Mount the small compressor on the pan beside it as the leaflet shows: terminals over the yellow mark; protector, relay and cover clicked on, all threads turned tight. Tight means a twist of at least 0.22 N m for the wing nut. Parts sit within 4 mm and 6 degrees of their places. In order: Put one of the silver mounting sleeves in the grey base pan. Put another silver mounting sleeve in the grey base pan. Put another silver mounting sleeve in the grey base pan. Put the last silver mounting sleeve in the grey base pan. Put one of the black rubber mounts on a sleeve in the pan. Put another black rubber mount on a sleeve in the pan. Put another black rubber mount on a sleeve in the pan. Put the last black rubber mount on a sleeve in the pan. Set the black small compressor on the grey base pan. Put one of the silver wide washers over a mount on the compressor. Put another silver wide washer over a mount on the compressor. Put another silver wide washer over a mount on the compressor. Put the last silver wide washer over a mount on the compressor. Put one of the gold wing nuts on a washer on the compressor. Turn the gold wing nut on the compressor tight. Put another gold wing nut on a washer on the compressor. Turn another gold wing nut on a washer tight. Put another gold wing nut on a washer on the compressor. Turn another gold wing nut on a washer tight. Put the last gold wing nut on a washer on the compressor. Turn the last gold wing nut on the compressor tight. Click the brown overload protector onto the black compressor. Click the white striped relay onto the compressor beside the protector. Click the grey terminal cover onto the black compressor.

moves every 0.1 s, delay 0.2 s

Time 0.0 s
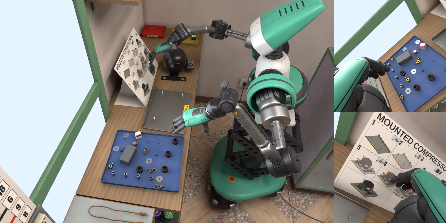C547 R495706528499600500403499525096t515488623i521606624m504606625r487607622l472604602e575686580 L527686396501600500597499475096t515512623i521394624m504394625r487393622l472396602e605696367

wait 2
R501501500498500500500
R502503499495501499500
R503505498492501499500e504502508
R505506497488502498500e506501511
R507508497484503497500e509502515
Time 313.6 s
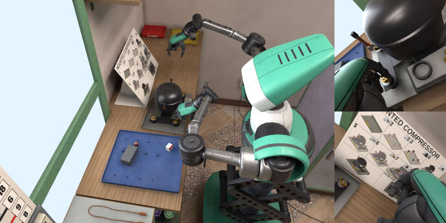C547 R514705547501600499401501513030t515516625i515578625m506544574r490540566l479539559e618685542 L527749468500600501599500488034t515484624i517415626m506457574r490460566l478461560e527697381

Li500538491
hold
hold
hold
hold
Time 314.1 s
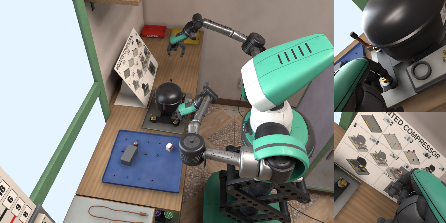C547 R514705547501600499401501513030t515516625i515578625m506544574r490540566l479539559e618685542 L527749468500600501599500487033t515484624i515415625m506457574r490460566l478461560e527697381

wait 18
L508500490t500501500i500530494
L504500497t500494500i500516499m500500499
L500499504t501483497i502520498m500500497r500500497l501500498
L500495506t502473493i504529495
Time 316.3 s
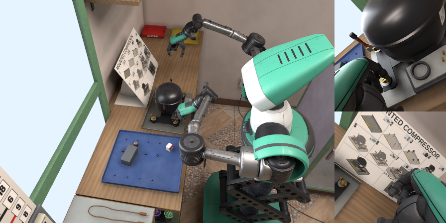C547 R514705547501600499401501513030t515516625i515578625m506544574r490540566l479539559e618685542 L527749468500600501599500487033t515485624i514416625m506457574r490460566l478461560e527697381

L500490504t501480495i503524496m500500497r500500497l501500497
L495483495498501501500t499516503i499493501m500500503r500500502l500500502
L486479485496505502500t498524505m500500502r500500502l500500502
L474481472493509502500m500500502
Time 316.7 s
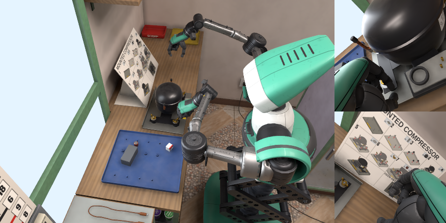C547 R515704546500600500401500513030t515516625i515578625m506544574r490540566l479539559e618685542 L527747470500600500599499489000t517461619i517441622m506457571r490460563l479461557e528697384

L465487464491513503500m500500501r500500501e490483464
L457493463490515504500t500502500r500500501e491483460
L454497467489516505500
L451501471489515505500
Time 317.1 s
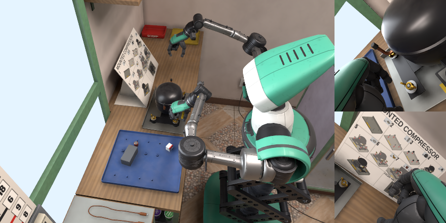C547 R515704546500600500401500513030t515516625i515578625m506544574r490540566l479539559e618685542 L515740458496599490597502475031t515485624i515422626m506457574r490460565l479461559e525691374

L450502473490515506500
L449506474491515507500
L449510476491516507500e500497478
L449514478491516508500e501499482
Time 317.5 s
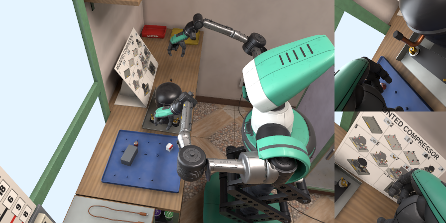C547 R515704546500600500401500513030t515516625i515578625m506544574r490540566l479539559e618686542 L498741448487597479590503457031t515485624i515422626m506457574r490460566l479461559e523687361

L450516480492515508500e501502485
L455517483493514507500e501505489
L463515486494511506500e501505492
L478509492497507504500
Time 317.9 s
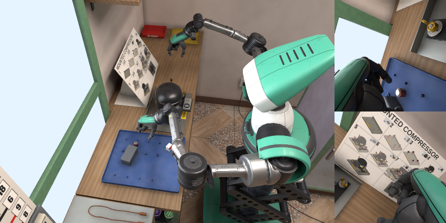C547 R515704546500600500401500513030t515516625i515578625m506544574r490540566l479539559e618685542 L474746438470591471577504436031t515485624i515422626m506457574r490460566l479461559e523687353

L492503497
L499500500500501501500
hold
hold
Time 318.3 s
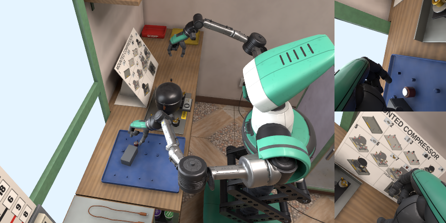C547 R515704546500600500401500513030t515516625i515578625m506544574r490540566l479539559e618685542 L466749435464588470571505430031t515485624i515422626m506457574r490460566l479461559e524689351

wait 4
L501506501t500499500i500502500
L501512501501500500500t500494499i500505499m500500499r500500499
L501517501t500497500i500502500m500499500r500500501
L500517500t500498500i500502500r500500501
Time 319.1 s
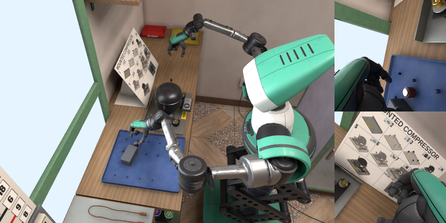C547 R515704546500600500401500513030t515516625i515578625m506544574r490540566l479539559e618685542 L466749435463588470571505429031t515485624i515422626m506457574r490460566l479461559e524689352

L501517500t500495500i500506500m500500499r500500499l500500499
L501516500t500499500i500501500m500500501r500500499l500501500
L500512500t500495499i500505499m500500499l500500499
L500508500t500501500i500498500m500500501r500500501l500500501
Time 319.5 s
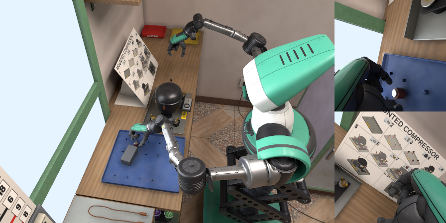C547 R515704546500600500401500513030t515516625i515578625m506544574r490540566l479539559e618685542 L466757435464588470571506430025t515481624i515426625m506456574r490460566l479461559e524693352

hold
hold
hold
L500497499t503499501i500502500
